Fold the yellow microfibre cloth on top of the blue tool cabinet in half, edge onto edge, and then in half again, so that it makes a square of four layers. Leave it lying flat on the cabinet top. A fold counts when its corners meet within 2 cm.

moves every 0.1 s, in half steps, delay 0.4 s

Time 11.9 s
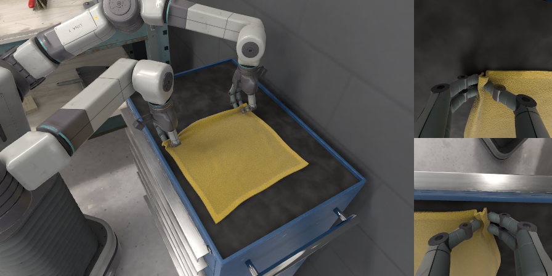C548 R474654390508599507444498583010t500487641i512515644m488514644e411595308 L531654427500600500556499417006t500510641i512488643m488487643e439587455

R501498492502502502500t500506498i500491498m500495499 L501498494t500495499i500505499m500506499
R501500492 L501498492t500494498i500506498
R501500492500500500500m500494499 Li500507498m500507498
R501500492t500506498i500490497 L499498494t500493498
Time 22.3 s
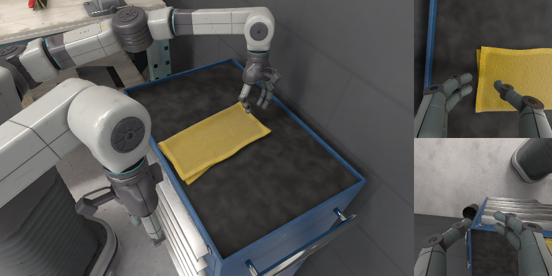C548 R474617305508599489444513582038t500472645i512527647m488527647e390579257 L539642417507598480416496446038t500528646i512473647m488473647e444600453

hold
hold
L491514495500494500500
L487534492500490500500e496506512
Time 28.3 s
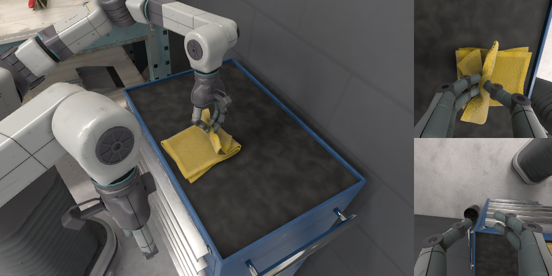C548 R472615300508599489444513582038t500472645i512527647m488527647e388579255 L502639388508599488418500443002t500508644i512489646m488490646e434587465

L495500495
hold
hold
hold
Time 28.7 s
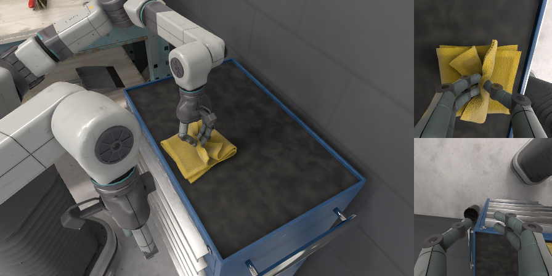C548 R472615300508599489444513582038t500472645i512527647m488527647e388578255 L494645382508599489418500443002t500508644i512489646m488490646e434587465

hold
L496496499
L486498496
L477498493
L483498494t500498499i500503499m500502499
Lt500504501i500498500m500498500
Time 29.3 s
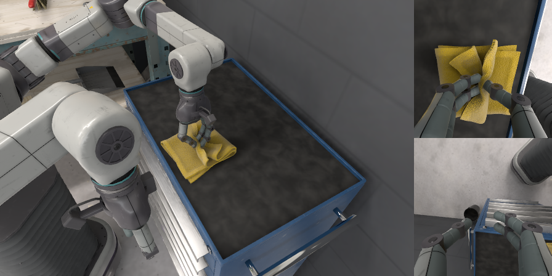C548 R472615300508599489444513582038t500472645i512527647m488527647e388578255 L494645382508599488418500443002t500508644i512489646m488490646e434587465

Lt500508501i500495500m500495500
Lt500508501i500495500m500494501
L496496499
L496496501t500503500i500497500
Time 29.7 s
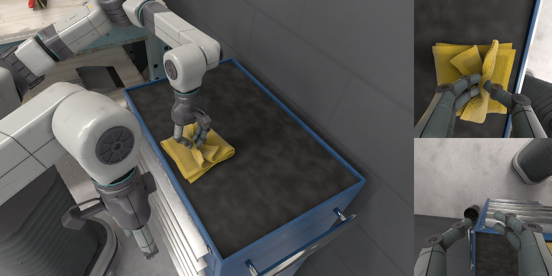C548 R472615300508599489444513582038t500472645i512527647m488527647e388578255 L491645381508599488418500443003t500509644i512489646m488490646e434587466

L497496506497500504500t500507500i500493500m500493500
L498498512495500507500t500511500i500489500m500489500
L500500516492500511500t500509500
L500502516492500511500
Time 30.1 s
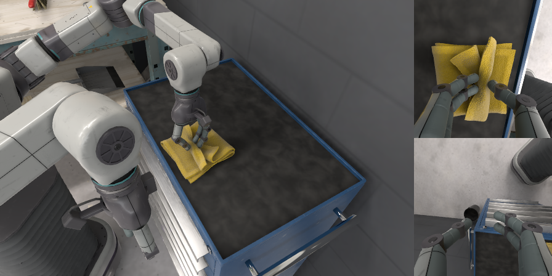C548 R473615300508599489444513582038t500472645i512527647m488527647e388578255 L491645381508599488418500443017t500518645i512484646m488484647e434587466

L499502510493500509500
L497502504495500507500
L489500491497500506500
L481498477e510506487
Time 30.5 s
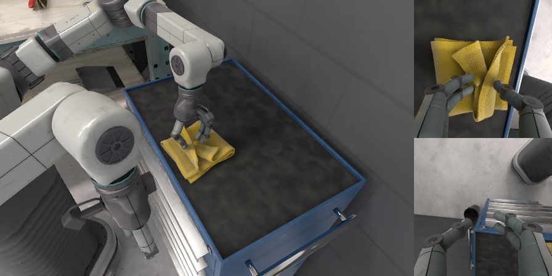C548 R472615300508599489444513582038t500472645i512527647m488527647e388578255 L491645383501599484418492443036t500527645i512474647m488474647e433589468

L476498469e510504487
L474498464
L473492462
L468496464
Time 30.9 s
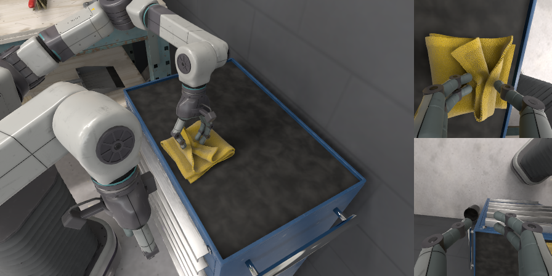C548 R472615300508599489444513582038t500472645i512527647m488527647e388578255 L490646382496598481419486444038t500528645i512473647m488473647e434591468

L472482468
L477466475
L480450485
L478436495
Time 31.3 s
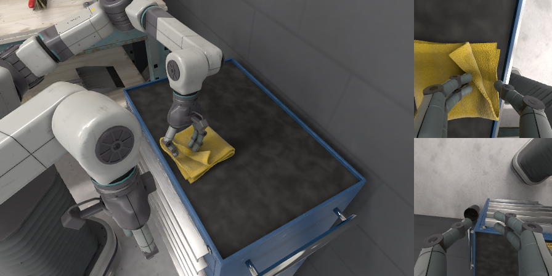C548 R472615300508599489444513582038t500472645i512527647m488527647e388578255 L485646376496598481419486444038t500528645i512473647m488473647e435590466

L473422507e490482503
L464414515e485482510
L461420521e482482514
L463428521e482482514
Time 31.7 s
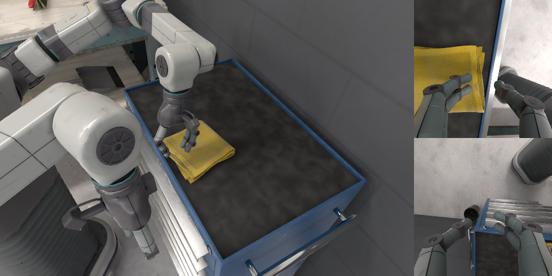C548 R473615300508599489444513582038t500472645i512527647m488527647e388578255 L481638371496598481419486444038t500528645i512473647m488473647e435586464

L470444516e489488507
L479460509
L492480503
hold
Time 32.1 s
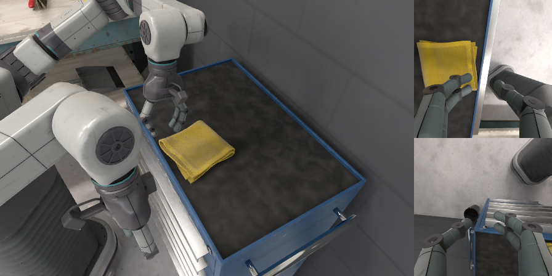C548 R472615300508599489445513582038t500472645i512527647m488527647e388578255 L474621375497598481419486444038t500528645i512473647m488473647e431582467

L496498499
hold
L498498500
L507510495502500498500
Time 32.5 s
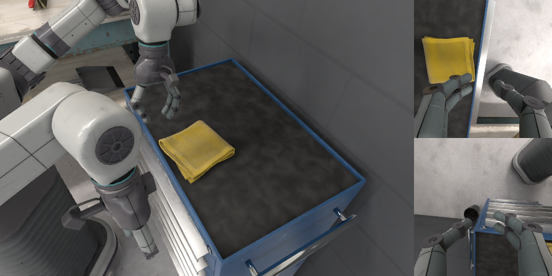C548 R472615300508599489445513582038t500472645i512527647m488527647e388578255 L470615377496598481419486444038t500528645i512473647m488473647e428580468

L518524488504500497500
L533540478511500495500
L546554470515500492500
L553564465519500490500
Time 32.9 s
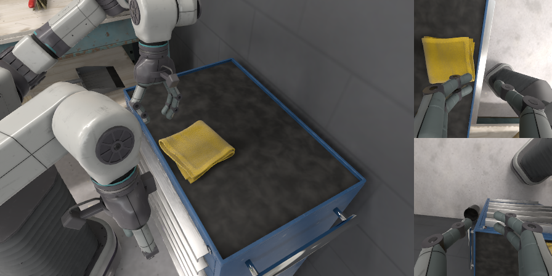C548 R472615300508599489444513582038t500472645i512527647m488527647e388578255 L471616376497598481419487444038t500528645i512473647m488473647e429579468

L555568467522500489500e536506424
L546570472520502488500e535518434
L535570478517502490500e540542445
L520554488511500493500e532548468
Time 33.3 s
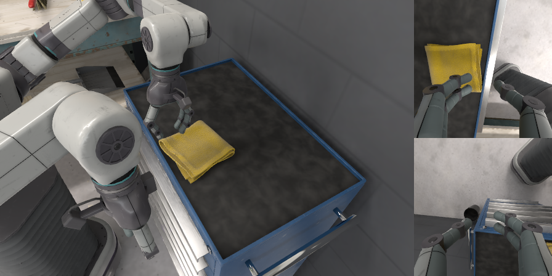C548 R473615300508599489444513582038t500472645i512527647m488527647e388578255 L479626372501599490418495443038t500528645i512473647m488473647e432579461

L509544495e522542487
L500532500
L496530499
L498520500
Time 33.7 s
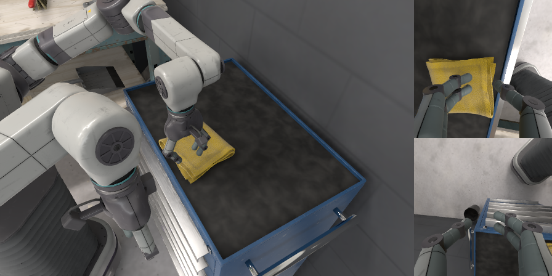C548 R473615300508599489444513582038t500472645i512527647m488527647e388578255 L490643366507600505418509444038t500528645i512473647m488473647e441585447

L498514500t500498500i500502500m500503500
L500506502t500495499i500504499m500505499
L502500502502500498500t500488497i500509498m500510498
L501498504t500482494i500514496m500514496
